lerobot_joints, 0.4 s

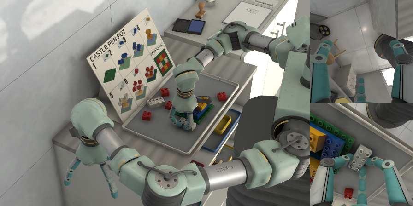R joints 69 43 -87 112 -142 104 140, 435 -204 826, -1 -3 -100, 24 97 -3, 28, tips 0 -30 147, 12 12 144, -14 12 143. L joints 99 47 -87 82 -129 124 -98, 552 329 1058, 0 0 -100, 0 -100 0, 142, tips 0 82 147, 71 -41 147, -71 -41 147. Torso joints 378. Base. Camera 88 1199 2171, 24 -72 -65, -95 -31 0
{"right_j1.pos": 68.7, "right_j2.pos": 43.2, "right_j3.pos": -87.1, "right_j4.pos": 111.7, "right_j5.pos": -141.9, "right_j6.pos": 104.5, "right_j7.pos": 139.8, "right_grip.pos": 20, "right_thumb_x.pos": 0.0, "right_thumb_y.pos": -30.4, "right_thumb_z.pos": 146.7, "right_index_x.pos": 11.7, "right_index_y.pos": 12.0, "right_index_z.pos": 143.8, "right_middle_x.pos": -14.1, "right_middle_y.pos": 12.0, "right_middle_z.pos": 143.4, "left_j1.pos": 99.0, "left_j2.pos": 47.1, "left_j3.pos": -87.3, "left_j4.pos": 82.1, "left_j5.pos": -128.6, "left_j6.pos": 124.3, "left_j7.pos": -97.9, "left_grip.pos": 100, "left_thumb_x.pos": 0.0, "left_thumb_y.pos": 82.0, "left_thumb_z.pos": 146.6, "left_index_x.pos": 71.1, "left_index_y.pos": -41.1, "left_index_z.pos": 146.5, "left_middle_x.pos": -71.1, "left_middle_y.pos": -41.0, "left_middle_z.pos": 146.5, "t1.pos": 377.9, "forward.pos": 0.0, "left.pos": 0.0, "turn_left.pos": 0.0}

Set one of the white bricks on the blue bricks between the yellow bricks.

{"right_j1.pos": 73.0, "right_j2.pos": 45.6, "right_j3.pos": -86.1, "right_j4.pos": 114.8, "right_j5.pos": -139.3, "right_j6.pos": 108.3, "right_j7.pos": 138.1, "right_grip.pos": 7, "right_thumb_x.pos": 0.0, "right_thumb_y.pos": -16.0, "right_thumb_z.pos": 141.8, "right_index_x.pos": 5.6, "right_index_y.pos": 3.0, "right_index_z.pos": 139.5, "right_middle_x.pos": -9.0, "right_middle_y.pos": 5.1, "right_middle_z.pos": 140.1, "left_j1.pos": 99.1, "left_j2.pos": 47.1, "left_j3.pos": -87.2, "left_j4.pos": 82.2, "left_j5.pos": -128.6, "left_j6.pos": 124.4, "left_j7.pos": -97.8, "left_grip.pos": 100, "left_thumb_x.pos": 0.0, "left_thumb_y.pos": 82.0, "left_thumb_z.pos": 146.6, "left_index_x.pos": 71.1, "left_index_y.pos": -41.1, "left_index_z.pos": 146.5, "left_middle_x.pos": -71.1, "left_middle_y.pos": -41.0, "left_middle_z.pos": 146.5, "t1.pos": 377.9, "forward.pos": 0.1, "left.pos": 0.1, "turn_left.pos": 0.0}
